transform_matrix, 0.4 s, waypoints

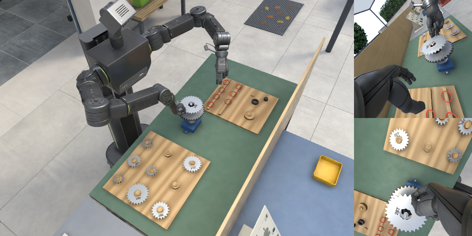R 442 59 191, 24 89 -39, -8 -38 -92, 0, tips 19 58 91, 19 63 105, 3 62 106, -8 27 57, -17 28 51. L 453 297 212, 0 0 -100, -66 75 0, 49, tips 13 -9 104, 20 -70 105, 5 -70 105, -8 -33 55, -18 -33 50. Base. Camera 1067 -626 1259, -45 44 -78, 74 67 -4
right matrix: 0.968 -0.079 0.239 0.442 -0.251 -0.384 0.889 0.059 0.021 -0.920 -0.391 0.191; gripper: 0.000; thumb: 0.019 0.058 0.091; index: 0.019 0.063 0.105; middle: 0.003 0.062 0.106; ring: -0.008 0.027 0.057; little: -0.017 0.028 0.051
left matrix: -0.747 -0.664 0.002 0.453 -0.664 0.747 -0.004 0.297 0.001 -0.004 -1.000 0.212; gripper: 0.049; thumb: 0.013 -0.009 0.104; index: 0.020 -0.070 0.105; middle: 0.005 -0.070 0.105; ring: -0.008 -0.033 0.055; little: -0.018 -0.033 0.050
base: 0.000 0.000 0.000

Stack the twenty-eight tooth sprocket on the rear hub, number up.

right matrix: 0.967 -0.066 0.244 0.440 -0.251 -0.373 0.893 0.058 0.032 -0.926 -0.377 0.187; thumb: 0.018 0.063 0.087; index: 0.018 0.053 0.103; middle: 0.004 0.054 0.103; little: -0.016 0.028 0.052
left matrix: -0.747 -0.664 0.002 0.453 -0.664 0.747 -0.003 0.297 0.001 -0.003 -1.000 0.212; little: -0.017 -0.033 0.050
